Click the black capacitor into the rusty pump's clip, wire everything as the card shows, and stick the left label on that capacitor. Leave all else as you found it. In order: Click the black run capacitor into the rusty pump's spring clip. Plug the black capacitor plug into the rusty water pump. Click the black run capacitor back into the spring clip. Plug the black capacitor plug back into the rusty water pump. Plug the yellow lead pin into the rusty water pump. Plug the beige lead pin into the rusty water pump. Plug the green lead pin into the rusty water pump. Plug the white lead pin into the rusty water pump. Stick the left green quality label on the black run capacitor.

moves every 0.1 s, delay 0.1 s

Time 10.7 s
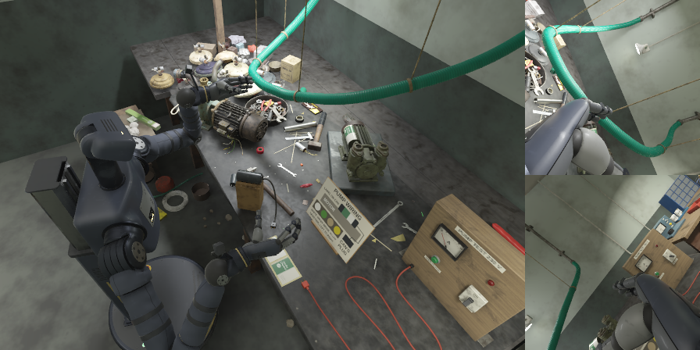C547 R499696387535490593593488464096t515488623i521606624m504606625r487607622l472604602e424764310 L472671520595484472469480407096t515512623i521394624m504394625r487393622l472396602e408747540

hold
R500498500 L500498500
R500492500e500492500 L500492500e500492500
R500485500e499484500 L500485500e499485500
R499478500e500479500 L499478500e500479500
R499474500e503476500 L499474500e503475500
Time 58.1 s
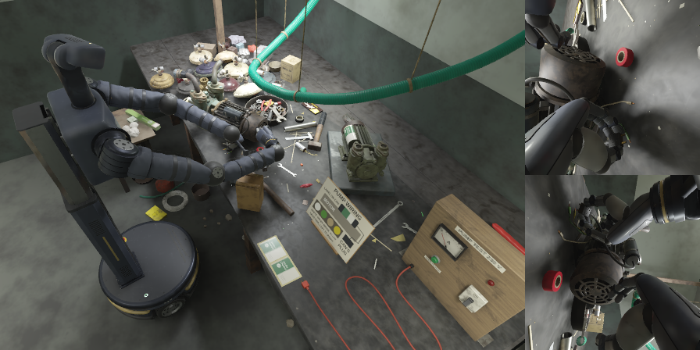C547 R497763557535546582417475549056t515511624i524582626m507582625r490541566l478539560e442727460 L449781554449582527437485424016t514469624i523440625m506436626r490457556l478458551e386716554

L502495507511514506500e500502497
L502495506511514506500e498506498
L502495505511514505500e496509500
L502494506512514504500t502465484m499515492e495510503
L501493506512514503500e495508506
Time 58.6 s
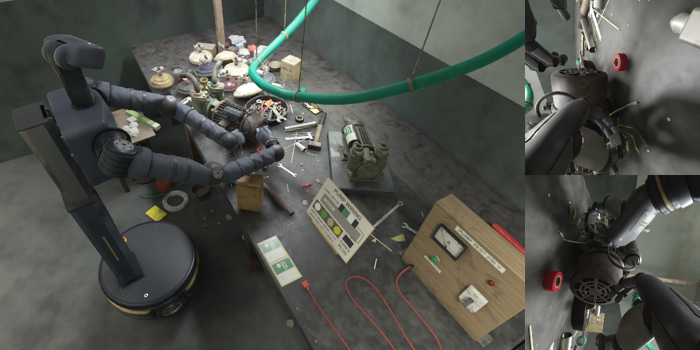C547 R497763556535546582417475549056t515511624i524582626m507582625r490541566l478539560e442728460 L450778558452568555420492441016t520470624i522439625m507439625r490457556l478458551e385719553

L500488506513512499500t498465483m499513493e493507512
L499483504514511495500e491509515
L498480503514511493500e489511516
L498479501513510491500e488512515
L497479501513509490500t500466484e487512514
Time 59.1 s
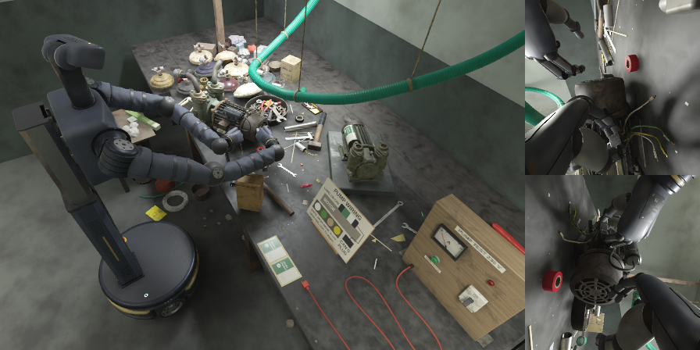C547 R497763557535546582417475549056t515511624i524582626m507582625r490541566l478539560e442728460 L450770562471553579409510460016t517469624i522439625m507438625r490457556l478458551e380724561

L497479501514510490500e487512513
L497481501514510491500e486511513
L497483502513511493500t502466485m498517492e488507515
L497488503511513497500
L497494503510515501500
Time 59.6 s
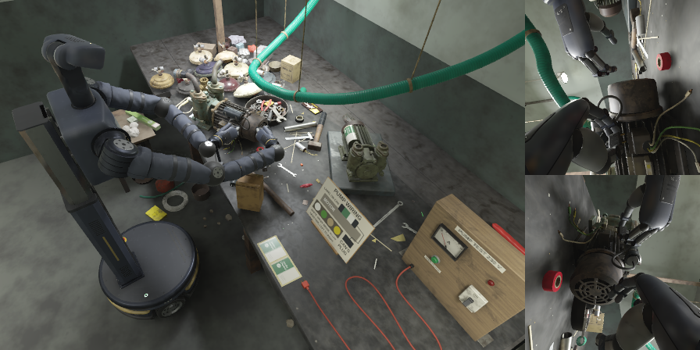C547 R497763557535546582417475549056t515511624i524582626m507582625r490541566l478539560e442728460 L450759563495535594406531484016t514469623i522439625m507436625r490457556l478458551e373728570

L496499504509516505500
L495501505508516507500
L495501506507515507500t505466485i498517493m498518491
L496502506507515507500
L497501505507514506500
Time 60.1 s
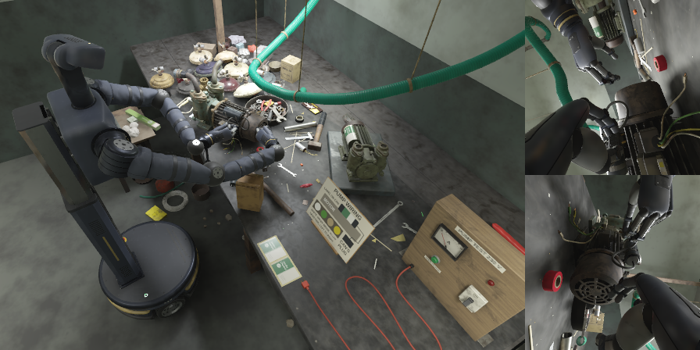C547 R497763556535546582417475549056t515511624i524582626m507582625r490541566l478539560e442728460 L448758564521522595404521516016t514469624i522439625m506437625r490457556l478458551e366724582

L497501505506512506500e492485519
L498501505504510505500
L499500504503507503500
L499499503502504502500t501465484i499518492m500515492
hold
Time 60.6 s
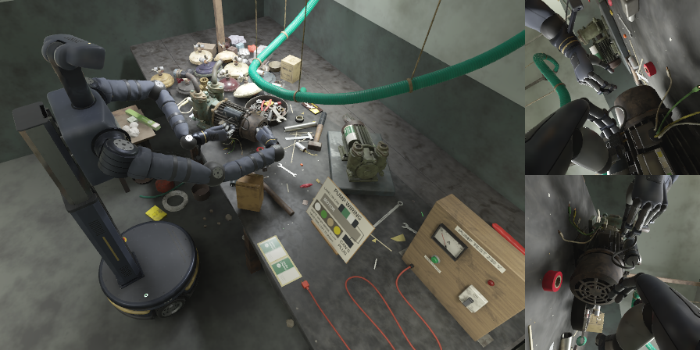C547 R497763557535546582417475549056t515511624i524582626m507582625r490541566l478539560e442728460 L447758566537516592407511536016t517470624i522439625m506438625r490457556l478458551e363719589

hold
hold
L502501505502504499500
L502502508505509497500
L502502510506511497500
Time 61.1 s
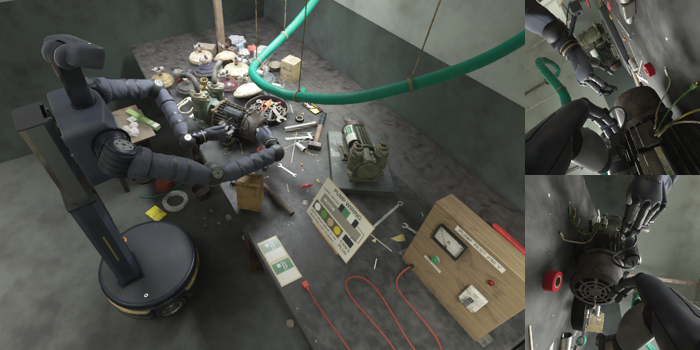C547 R497763556535546582417475549056t515511624i524582626m507582625r490541566l478539560e442728460 L447759566542513590409510541016t517470624i523440625m507438625r490457556l478458551e361718591

L502502511507511497500
L503502511507511497500t499465484i497517493
L504501510506510498500
L503499507504506499500
L503498504m499513494
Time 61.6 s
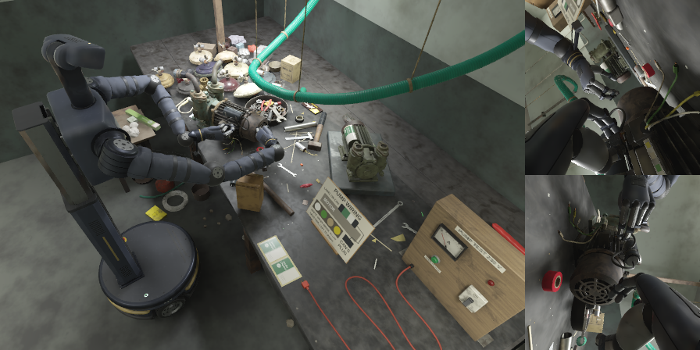C547 R496763557535546582417475549056t515511624i524582626m507582625r490541566l478539560e442728460 L448760570559501581419508558016t517470624i522439625m507439624r490457556l478458551e356716596

hold
hold
hold
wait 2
Lt497465484
hold
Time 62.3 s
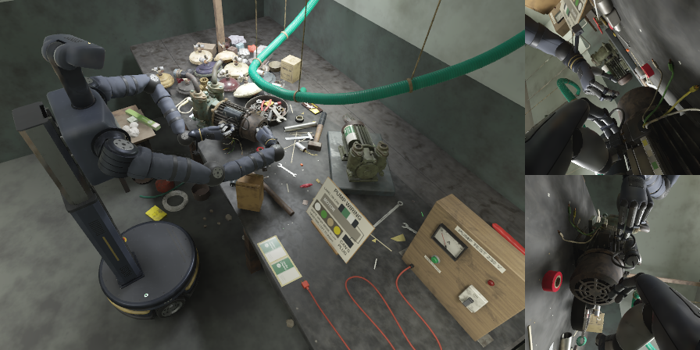C547 R496763557535546582417475549056t515511624i524582626m507582625r490541566l478539560e442728460 L448760570559500581420508559016t517470624i522439625m507439624r490457556l478458551e356716596

hold
hold
hold
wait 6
Lt496465484i499517493
hold
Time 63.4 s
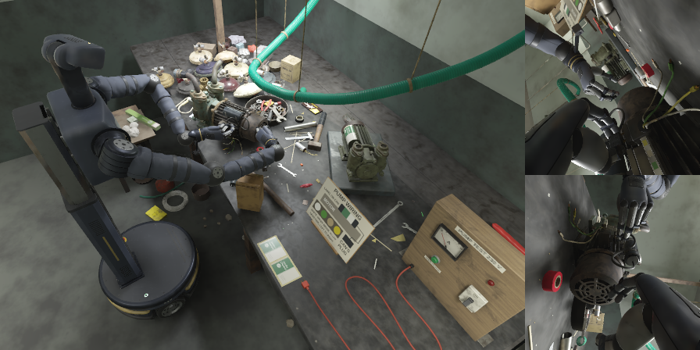C547 R496763557535546582417475549056t515511624i524582626m507582625r490541566l478539560e442728460 L448760570559500581420508559016t517470624i523440625m507439624r490457556l478458551e356716596

hold
Li497515494
hold
hold
L503498502
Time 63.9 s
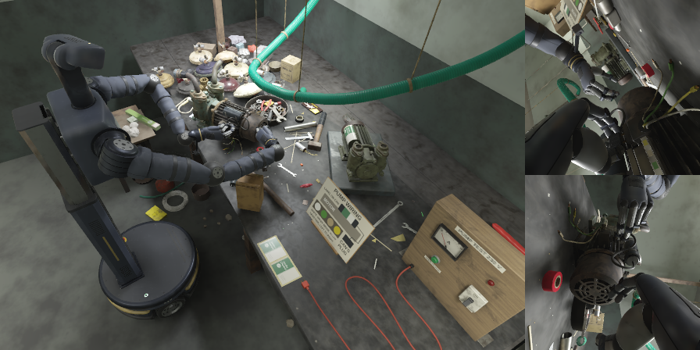C547 R496763557535546582417475549056t515511624i524582626m507582625r490541566l478539560e442728460 L448760570559500581420508559016t515470624i524440625m507438624r490457556l478458551e356716596

L503499502
L504500502
L504500502
L503501502
Le502497500
Lt501466484m498515493
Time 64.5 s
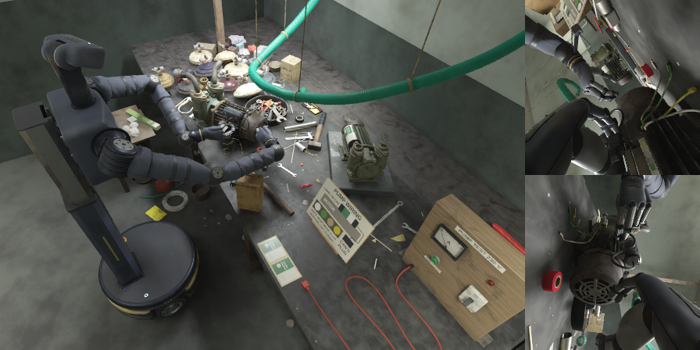C547 R496763557535546582417475549056t515511624i524582626m507582625r490541566l478539560e442728460 L448761571559500581420508559016t513469624i524440625m507437625r490457556l478458551e357716596

hold
hold
hold
Lt504466485i497516494
hold
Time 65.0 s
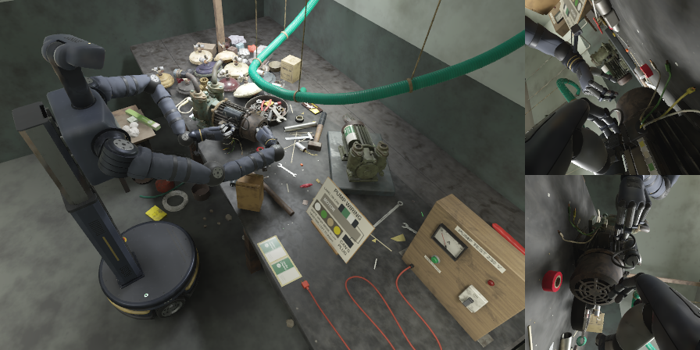C547 R496763557535546582417475549056t515511624i524582626m507582625r490541566l478539560e442728460 L448761571559500581420508559016t512470623i524440625m506438625r490457556l478458551e357716596

hold
hold
hold
hold
L503499501
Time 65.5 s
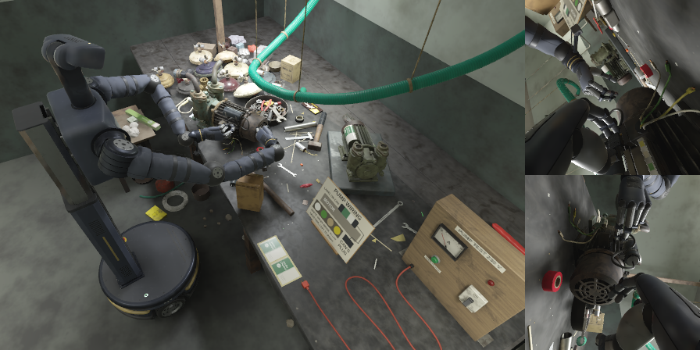C547 R496763557535546582417475549056t515511624i524582626m507582625r490541566l478539560e442728460 L448761571559500581420508559016t513470624i523440625m506438624r490457556l478458551e357716596

hold
Lt503465484i498517493m500513494
hold
hold
hold
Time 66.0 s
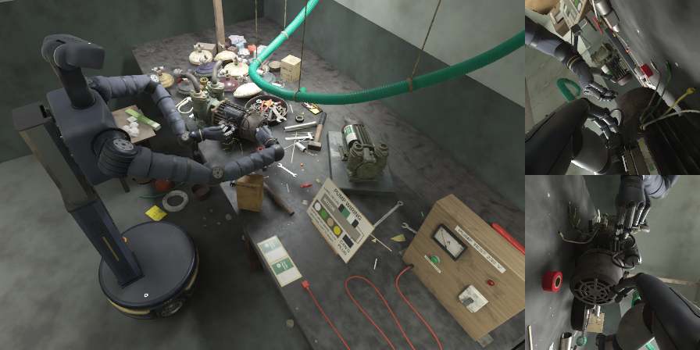C547 R496763557535546582417475549056t515511624i524582626m507582625r490541566l478539560e442728460 L448761571559500581420508559016t514470624i525440625m506438625r490457556l478458551e357716596

hold
hold
hold
Lt504465484
hold
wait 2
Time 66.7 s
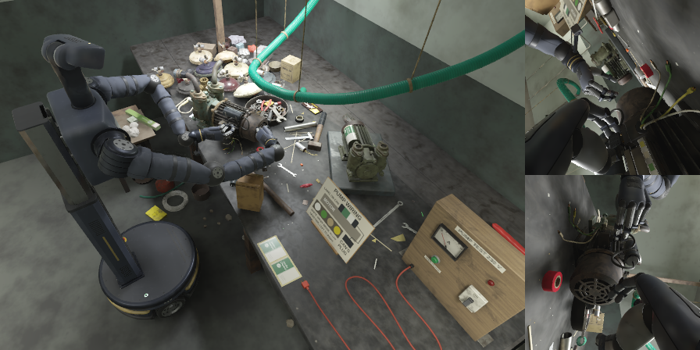C547 R496763557535546582417475549056t515511624i524582626m507582625r490541566l478539560e442728460 L448761571559500581420508559016t515470624i525440625m507438624r490457556l478458551e357716596

hold
hold
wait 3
Lt505464484
hold
hold
